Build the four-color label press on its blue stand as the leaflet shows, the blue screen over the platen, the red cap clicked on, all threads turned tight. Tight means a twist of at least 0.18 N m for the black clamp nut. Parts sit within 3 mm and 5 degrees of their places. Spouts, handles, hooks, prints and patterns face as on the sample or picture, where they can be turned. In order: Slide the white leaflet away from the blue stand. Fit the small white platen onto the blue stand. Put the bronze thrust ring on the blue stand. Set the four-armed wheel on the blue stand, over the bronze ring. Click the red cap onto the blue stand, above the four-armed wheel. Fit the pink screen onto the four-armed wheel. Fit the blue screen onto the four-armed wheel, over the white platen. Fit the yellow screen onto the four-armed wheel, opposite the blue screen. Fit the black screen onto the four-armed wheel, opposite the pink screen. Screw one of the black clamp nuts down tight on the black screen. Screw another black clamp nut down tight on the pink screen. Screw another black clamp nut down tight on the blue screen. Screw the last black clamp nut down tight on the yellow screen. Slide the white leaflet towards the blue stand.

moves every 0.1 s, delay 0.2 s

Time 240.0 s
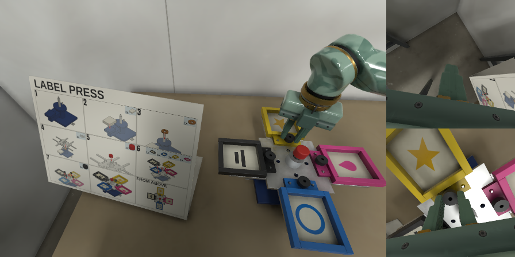C549 R563594324500600500584500445023e617540275 L371580294472591532575500566000e363559214 E504549

R500500501501556501500
R500500501501556501500
R500500500501555500500
R500499500501554500500
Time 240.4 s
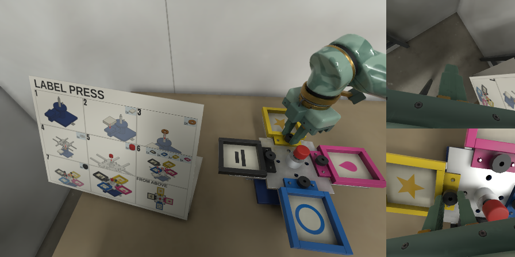C549 R563594324500600499515499401023e616544275 L371580294472591532575500566000e363559214 E504549

R500499500501546500500
R500500500501536500500
R500500499501528500500
R500500499501521499500
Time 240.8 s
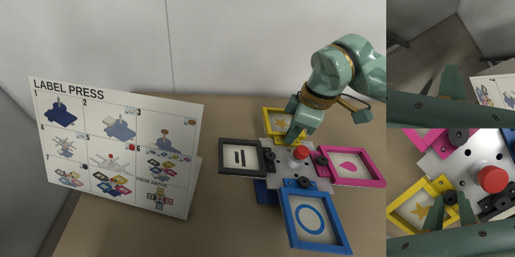C549 R563594324500600500442500419023e616549275 L371580294472591532575500566000e363559214 E504549

R500500499500511499500
hold
R500500499500500500500
hold
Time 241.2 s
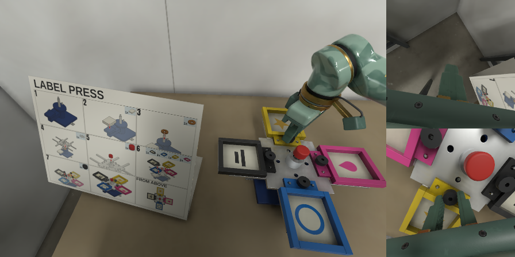C549 R563594324500600500419500441023e615551275 L371580294472591532575500566000e363559214 E504549

hold
R500500499500492500512
R500499499500481499500
R500499499500465499500
R500499500499452500500
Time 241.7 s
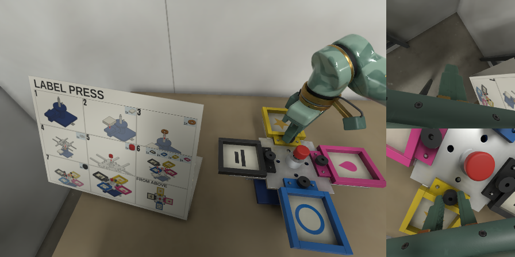C549 R563595324500600500422500438032e616551275 L371580294472591532575500566000e363559214 E504549

R500499500499446500500
R500500500500444499500
R500500499500443499500
R500499499500444500500
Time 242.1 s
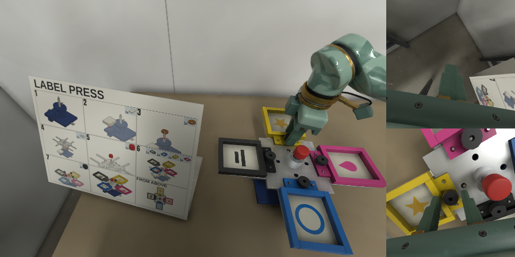C549 R563594324500600500475500403035e616546275 L371580294472591532575500566000e363559214 E504549

R501499500500444500500
R501500500500444500500
R500500500499445500500
R500499499499444499500
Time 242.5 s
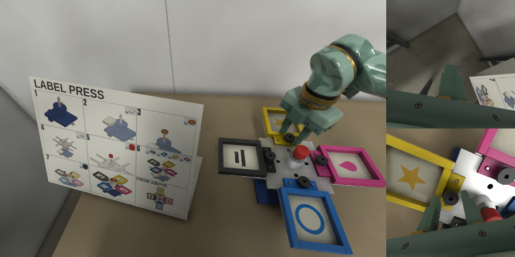C549 R563594324500600501556500417035e617542275 L371580294472591532575500566000e363559214 E504549

R500499499500444499500
R500499500500444500500
R500499500500444500500
R500500500500445500500
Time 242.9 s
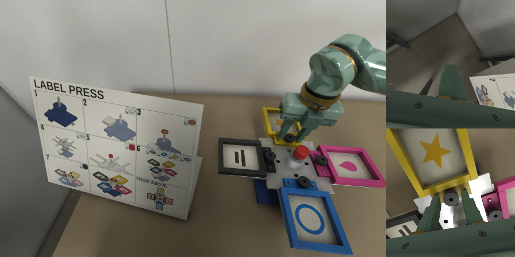C549 R563594324501600500599499486035e617538275 L371580294472591532575500566000e363559214 E504549

R500500499500445500500
R500500499499444500500
R501499500500444499500
R500499500500444500500
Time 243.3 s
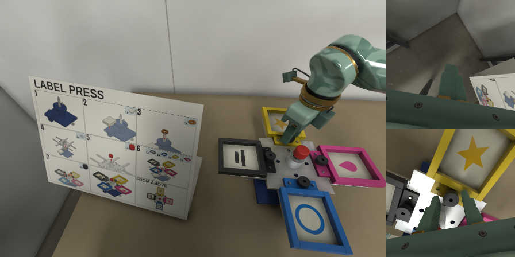C549 R563594324500600500577500564035e617534275 L371580294472591532575500566000e363559214 E504549

R500499499499444500500
R500499499499445499500
R500500500500444500500
R500500500500444500500
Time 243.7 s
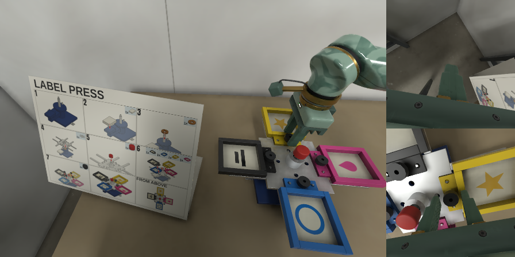C549 R563594324500600500504500600035e616531275 L371580294472591532575500566000e363559214 E504549

R501500500500445500500
R500499500499444499500e498490501
R500499500500444499500
R500499499500447500500
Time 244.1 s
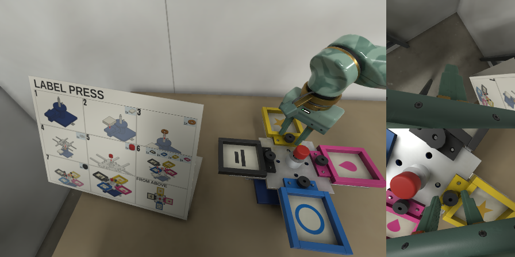C549 R563594324500600501429499570035e616528275 L371580294472591532575500566000e363559214 E504549

R500500499499459500500
R500501499499475499465
R500500500500496500500
R500500500500514500500
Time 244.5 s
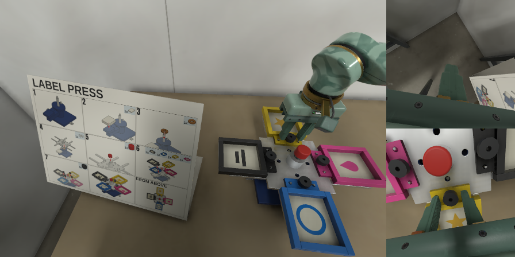C549 R563594323500600500400500503035e615524275 L371579294472591532575500566000e363559214 E504549

R500500500501533500500
R500500500501549500500
R500500500500555500500
R500500500501556501500
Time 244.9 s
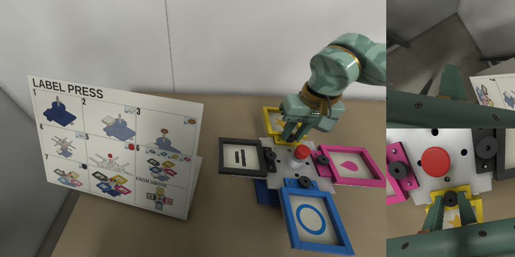C549 R563594323500600500402500519024e615525275 L371579294472591532575500566000e363559214 E504549

R500500500501556501500
R500500500501556501500e500503500
R500499500501556501500
R500499500501556501500
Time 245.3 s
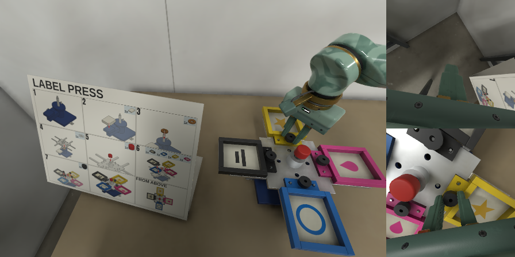C549 R563594323500600500448500586024e616528275 L371579294472591532575500566000e363559214 E504549

R500500500501556501500
R500500500501556500500
R500499500501556500500
R500499500501555500500
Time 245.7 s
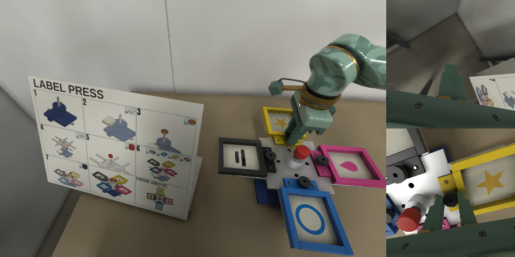C549 R563594324500600500529500596024e616531275 L371579294472591532575500566000e363559214 E504549

R500499500502556500500
R500499499502556500500
R500499499501556500500
R500500499500556500500
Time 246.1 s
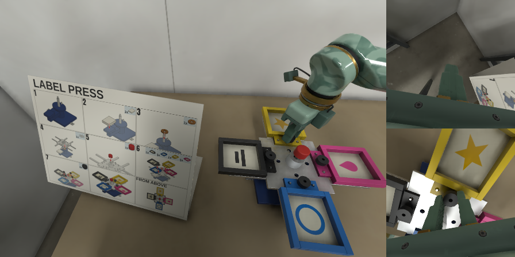C549 R563594324500600500590500543024e617534275 L371579294472591532575500566000e363559214 E504549

R500499499500556500500
R499499499501556500500
R499499499501556500500
R499499499500556500500
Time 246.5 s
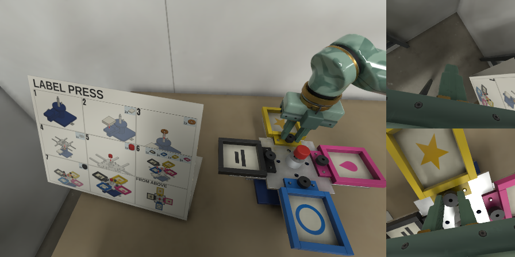C549 R563594324500600500592500461024e617538275 L371579294472591532575500566000e363559214 E504549

R499499500500555501500
R500499500500556501500
R500499500501556501500
R500499500501556501500
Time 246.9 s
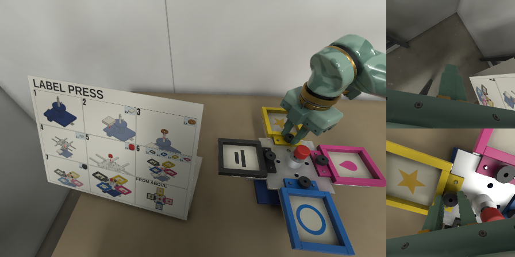C549 R563594324501600500533500406024e617543275 L371579294472591532575500566000e363559214 E504549

R499499500501556501500
R499499500501554501500
R499499500501541500500
R500500500501526500500
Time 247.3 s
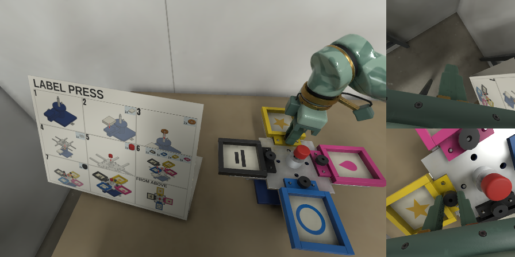C549 R563594323500600500452500412024e616547275 L371579294472591532575500566000e363559214 E504549

R500500501501512500500
R500499501501504500500
hold
hold
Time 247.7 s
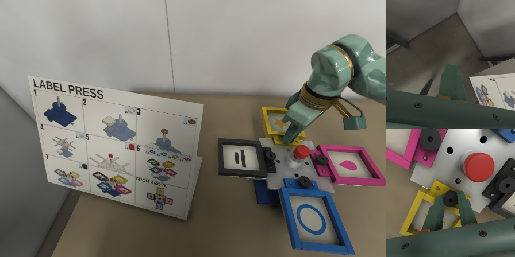C549 R563595323500600499419500441024e616550275 L371579294472591532575500566000e363559214 E504549

R500499500501491500511
R500499500501480500500
R500498500501464499500
R500499500500451499500
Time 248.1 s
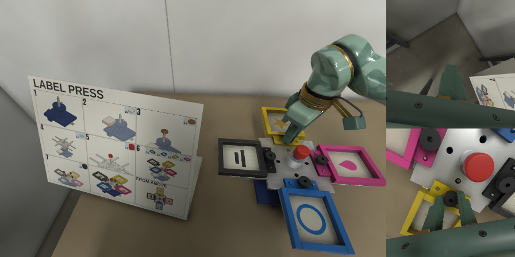C549 R563595323500600499421500438024e616550275 L371579294472591532575500566000e363559214 E504549

R500500500500446500500
R500500499500444500500
R500499499500444499500
R500499499499444499500
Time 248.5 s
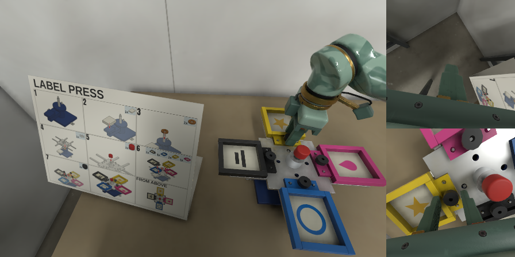C549 R563594324500600500475500403035e616546275 L371579294472591532575500566000e363559214 E504549

R500500500499445500500
R501500500500444500500
R501499499500444500500
R500499499500444499500
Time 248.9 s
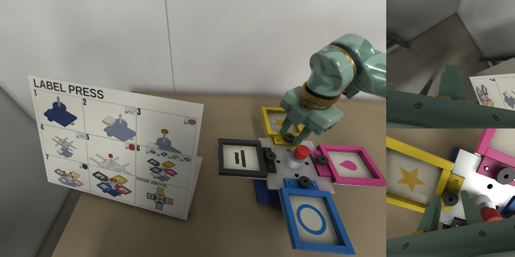C549 R563594324500600500555500417035e617541275 L371579294472591532575500566000e363559214 E504549

R500500500500445499500
R500500500499445500500
R500499500499444500500
R500499499500444500500
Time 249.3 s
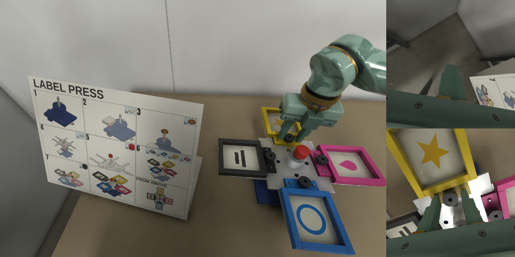C549 R563594324500600501599500485035e617538275 L371579294472591532575500566000e363559214 E504549

R500499499500444500500e500488499
R501500500500444500500
R500500500500444500500
R500500500500444499500
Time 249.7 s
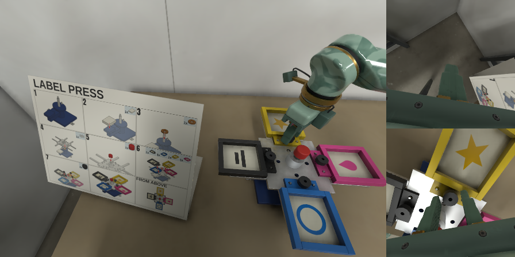C549 R563594324500600500577500564035e617533275 L371579294472591532575500566000e363559214 E504549

R500499499500444499500
R500499499499444500500
R500499499499445500500
R500499500500444500500
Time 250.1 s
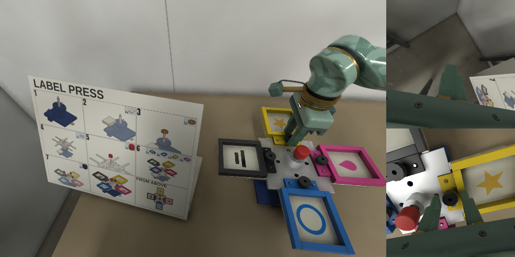C549 R563594324500600501504499600035e616530275 L371579294472591532575500566000e363559214 E504549

R500500500500444499500
R500500500500444499500
R500500499499444499500
R500499500499446500500
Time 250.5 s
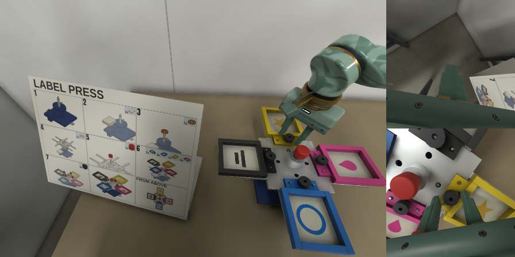C549 R563594324500600501428499570035e616527275 L371579294472591532575500566000e363559214 E504549

R500500500500459500500
R501500499500476500465
R501500500500495500500
R500500500500514500500
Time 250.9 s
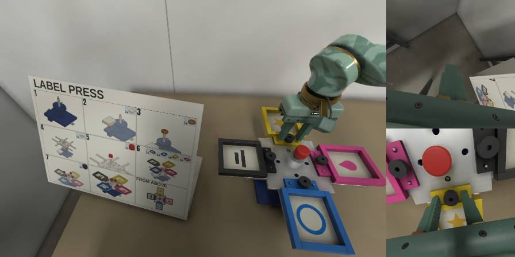C549 R563595324500600500400500503035e615525275 L371579294472591532575500566000e363559214 E504549

R500500500500534500500
R500500500500549500500
R500500500500555500500
R500500500501556500500
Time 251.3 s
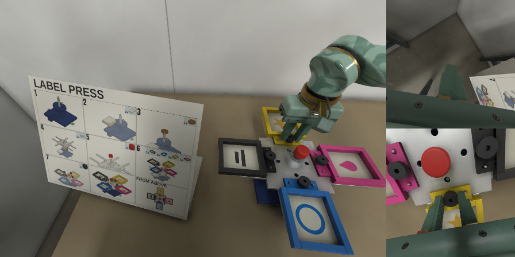C549 R563595324500600500402500520025e615525275 L371579294472591532575500566000e363559214 E504549

R500500500501556500500
R500500500501556500500
R500500500501556501500e502505499
R500500500501556501500
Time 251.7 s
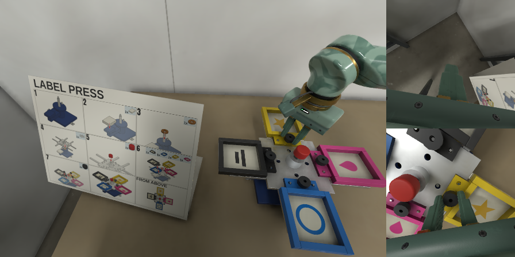C549 R563595324501600500448500585025e616528276 L371579294472591532575500566000e363559214 E504549

R500500500501556500500
R500500500502556500500
R500499500502556500500
R500500500502556500500
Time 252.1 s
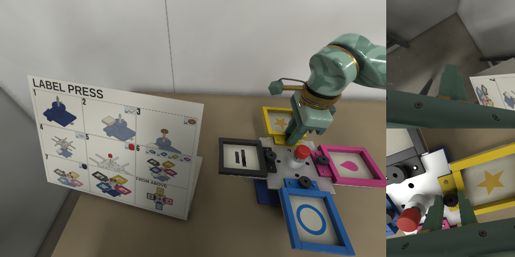C549 R563594323500600499529501596025e616530275 L371579294472591532575500566000e363559214 E504549

R500500499501556500500
R500500499501556500500
R500499499501556500500
R500499499501556500500
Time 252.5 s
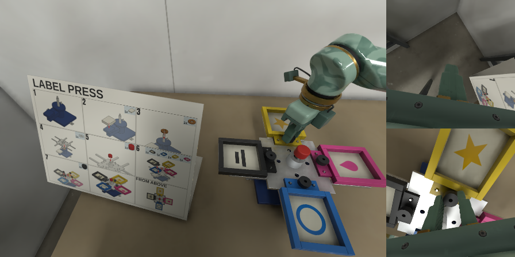C549 R563594324500600500590500543025e617534275 L371579294472591532575500566000e363559214 E504549

R500499499501555500500
R500499499500556500500
R499499499500556500500
R499499499500556500500
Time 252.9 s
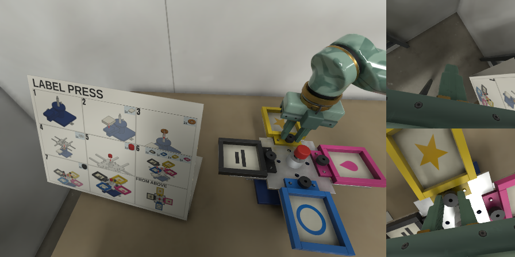C549 R563594324500600500592500461025e617538275 L371579294472591532575500566000e363559214 E504549

R499499499500556500500e499506500
R500499500501556500500
R500499500501556501500
R500499500501556501500
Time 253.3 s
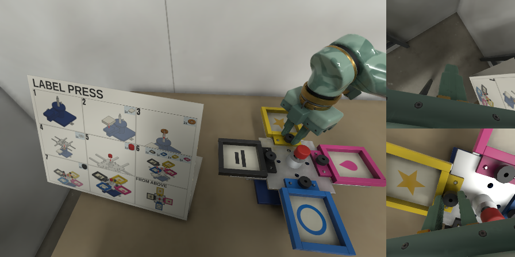C549 R563595323500600500533500406025e617542275 L371579294472591532575500566000e363559214 E504549

R499499500501555501500
R499499500501553500500
R500499500501541500500
R500500501501526500500
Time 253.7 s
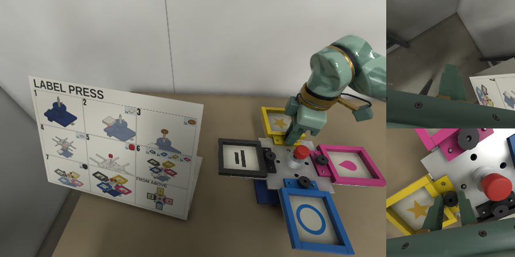C549 R563595324500600500452500412025e616547275 L371579294472591532575500566000e363559214 E504549

R500500501501513500500
hold
hold
R500499501501491500511
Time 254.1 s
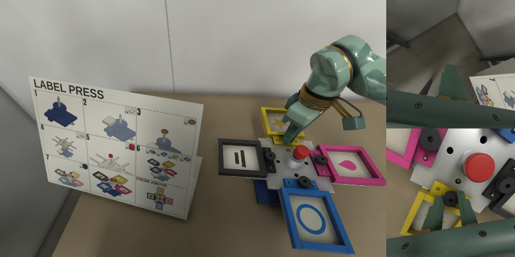C549 R563595324500600499419499441025e616550275 L371579294472591532575500566000e363559214 E504549

R500499501501481500500
R500499500501465500500
R500499499500451499500
R500499499500445499500
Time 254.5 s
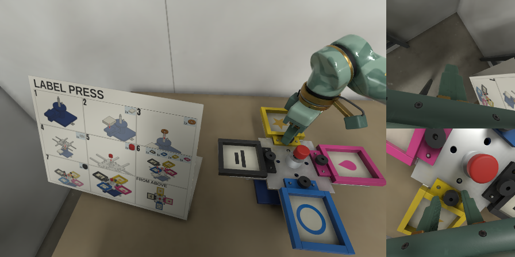C549 R563595324500600500427500432036e616549275 L371579294472591532575500566000e363559214 E504549

R500500499500444500500
R500500499500444500500
R501499500500444500500
R501499500500444499500
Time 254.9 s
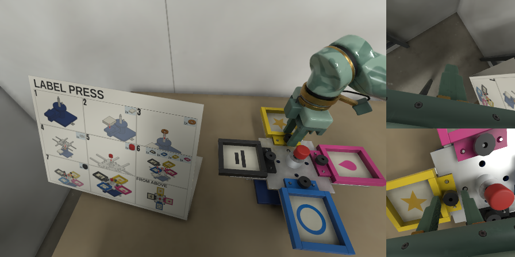C549 R563595324500600500496500400036e617544275 L371579294472591532575500566000e363559214 E504549

R500500500500444499500
R500500499499444500500
R500499499499444500500
R500499500500445500500
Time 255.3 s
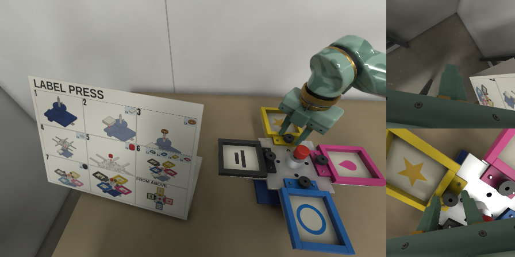C549 R563595324500600501572500430036e617540275 L371579294472591532575500566000e363559214 E504549

R500499500500445500500
R500499500500444500500
R500500500500444499500
R500500499500445499500
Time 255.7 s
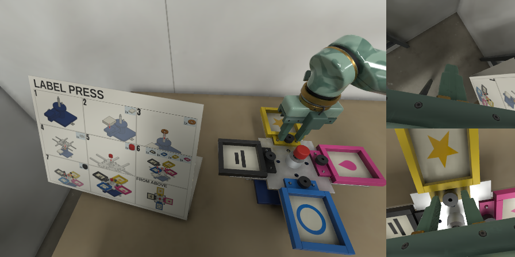C549 R563595324500600500600500506036e617536275 L371579294472591532575500566000e363559214 E504549

R500499499500444500500
R500499499499444500500
R501500500499445500500
R500500500500444500500
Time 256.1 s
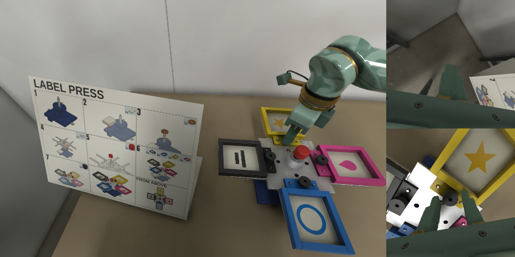C549 R563595324500600501562499579036e617533275 L371579294472591532575500566000e363559214 E504549

R500499500500444500500
R500499499500444499500
R500500500500444499500
R500500500499444500500
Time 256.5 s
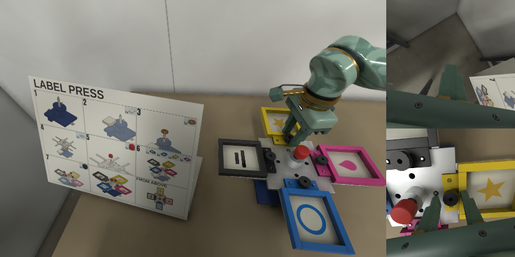C549 R563595324500600500483500599036e616530275 L371579294472591532575500566000e363559214 E504549

R500500499499444500500
R501499500500444500500
R500499500500447500500
R500500500500459499500
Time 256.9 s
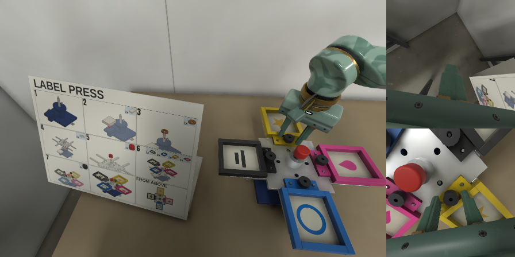C549 R563595324500600500415500553036e616527275 L371579294472591532575500566000e363559214 E504549

R500500499500474499500e498494501
R500500499500487500500
hold
hold
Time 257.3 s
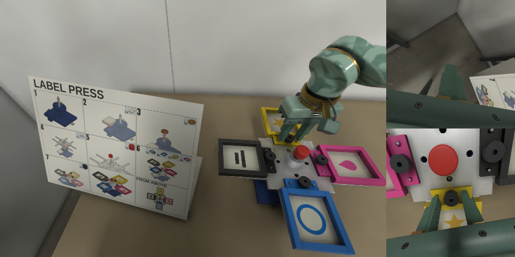C549 R563595324500600501400500495036e615524275 L371579294472591532575500566000e363559214 E504549

hold
R500500500500509500465
R500500500500519500500
R501500500500535500500
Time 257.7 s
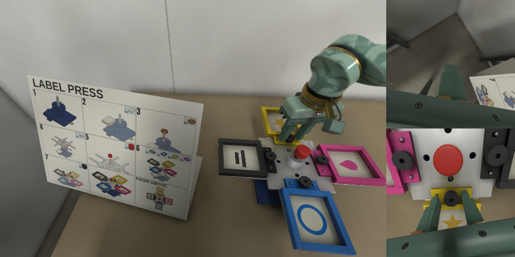C549 R563594323500600501400500491036e615524275 L371579294472591532575500566000e363559214 E504549

R500500500500548500500
R500500500500555500500
R500500500500556500500
R500500500501556501500
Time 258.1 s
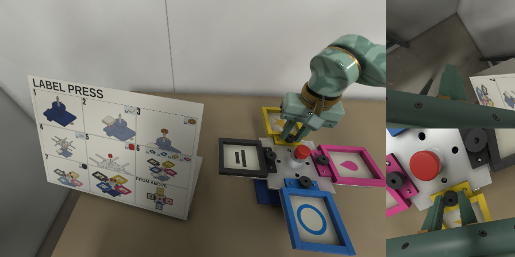C549 R563594324500600500408500538025e615525275 L371579294472591532575500566000e363559214 E504549

R500500500501556501500
R500500500501556501500
R500500500501556501500
R500500500501556500500
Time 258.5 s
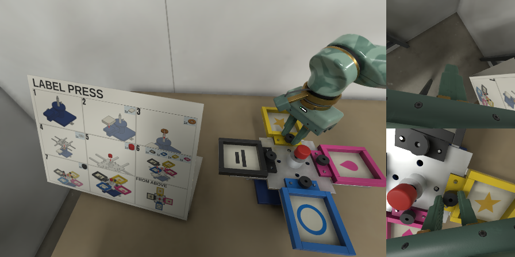C549 R563594323500600500467500594025e616528275 L371579294472591532575500566000e363559214 E504549

R500500500501556500500e501504499
R500499500502556500500
R500499500502556500500
R500500500501556500500
